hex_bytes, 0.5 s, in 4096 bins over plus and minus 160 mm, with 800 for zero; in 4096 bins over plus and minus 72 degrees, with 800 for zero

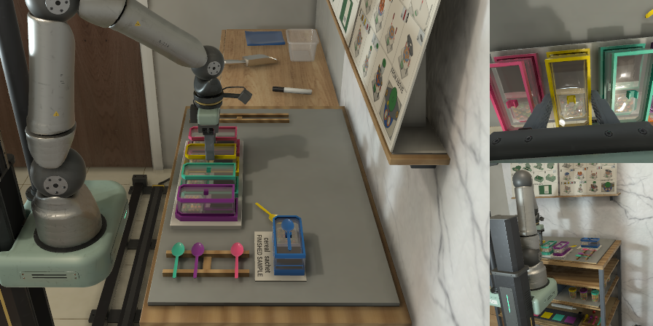R -86 719 1213, 0 100 0, -1 0 -100, 58. Base. Camera 799, 0 53 85, 100 0 0

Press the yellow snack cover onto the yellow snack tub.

80B8007E2800800800959800800800
